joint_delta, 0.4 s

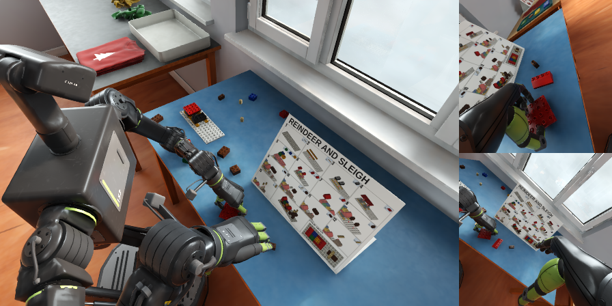R joints 107 72 -69 121 103 -84 19, 381 -245 336, 0 0 -100, 83 56 -1, 96, tips 15 -12 123, 21 106 124, 4 106 125, -13 107 122, -28 104 102. L joints 26 22 -49 123 19 -87 29, 393 23 15, 0 -1 -100, -86 51 -1, 35, tips 16 -12 112, 15 -81 113, 6 -44 69, -10 -41 62, -22 -40 56. Torso joints 328. Base. Camera 373 -456 875, 3 66 -75, 100 -7 -2

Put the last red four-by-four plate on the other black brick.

L522492511521518459504485t500489498i501511497m500500497r500499497l501499498 B500500500
